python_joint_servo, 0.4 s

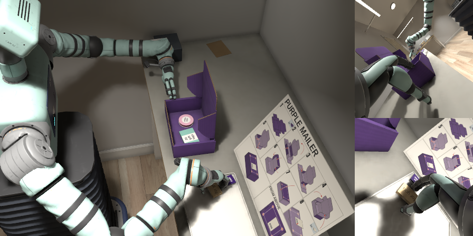R joints 37 44 -33 97 60 -77 50, 545 -221 877, 0 1 -100, 97 23 0, 54, tips 13 6 105, 18 73 106, 3 73 105. L joints 33 44 -22 72 148 -91 -60, 482 209 902, 3 -56 -83, -3 83 -56, 81, tips 13 10 103, 18 -84 106, 4 -89 105. Torso joints 284. Base. Camera 305 -824 1956, 13 65 -75, 98 -20 0
right.servo_j([0.640, 0.774, -0.574, 1.692, 1.040, -1.345, 0.876])
right.gripper.move(0.054)
right.move_thumb(0.013, 0.006, 0.105)
right.move_index(0.018, 0.073, 0.106)
right.move_middle(0.003, 0.073, 0.105)
left.servo_j([0.572, 0.771, -0.384, 1.258, 2.581, -1.580, -1.055])
left.gripper.move(0.081)
left.move_thumb(0.013, 0.010, 0.103)
left.move_index(0.018, -0.084, 0.106)
left.move_middle(0.004, -0.089, 0.105)
torso.move(0.284)
base.move(0.000, 0.000, 0.000)

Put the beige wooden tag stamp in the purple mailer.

right.servo_j([0.630, 0.761, -0.582, 1.670, 1.013, -1.313, 0.860])
left.servo_j([0.575, 0.771, -0.394, 1.258, 2.559, -1.575, -1.052])
left.gripper.move(0.069)
left.move_index(0.018, -0.074, 0.107)
left.move_middle(0.004, -0.085, 0.106)
